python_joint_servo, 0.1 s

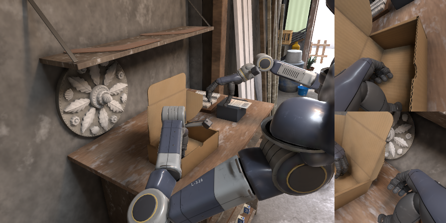R joints 73 76 -72 110 88 -56 9, 496 -193 151, 16 33 -93, 85 43 30, 54, tips 15 12 124, 22 82 125, 4 82 125, -12 82 122, -28 85 110. L joints 39 65 -76 100 67 -70 0, 486 55 29, -1 0 -100, -59 80 1, 54, tips 15 -14 124, 21 -82 125, 4 -84 125, -13 -86 122, -27 -88 109. Torso joints 503. Base. Camera -6 631 559, 63 -65 -42, -73 -68 -6
right.servo_j([1.266, 1.331, -1.257, 1.918, 1.527, -0.969, 0.157])
right.gripper.move(0.054)
right.move_thumb(0.015, 0.012, 0.124)
right.move_index(0.022, 0.082, 0.125)
right.move_middle(0.004, 0.082, 0.125)
right.move_ring(-0.012, 0.082, 0.122)
right.move_little(-0.028, 0.085, 0.110)
left.servo_j([0.688, 1.138, -1.323, 1.744, 1.167, -1.226, 0.007])
left.gripper.move(0.054)
left.move_thumb(0.015, -0.014, 0.124)
left.move_index(0.021, -0.082, 0.125)
left.move_middle(0.004, -0.084, 0.125)
left.move_ring(-0.013, -0.086, 0.122)
left.move_little(-0.027, -0.088, 0.109)
torso.move(0.503)
base.move(0.000, 0.000, 0.000)

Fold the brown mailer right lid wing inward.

right.servo_j([1.296, 1.380, -1.266, 1.977, 1.411, -0.984, 0.366])
right.gripper.move(0.058)
right.move_thumb(0.015, 0.011, 0.124)
right.move_index(0.022, 0.084, 0.125)
right.move_middle(0.004, 0.083, 0.125)
right.move_ring(-0.012, 0.084, 0.122)
right.move_little(-0.028, 0.086, 0.109)
left.servo_j([0.670, 1.248, -1.236, 1.783, 1.248, -1.306, 0.086])
left.gripper.move(0.062)
left.move_thumb(0.015, -0.008, 0.124)
left.move_index(0.021, -0.086, 0.125)
left.move_middle(0.004, -0.085, 0.125)
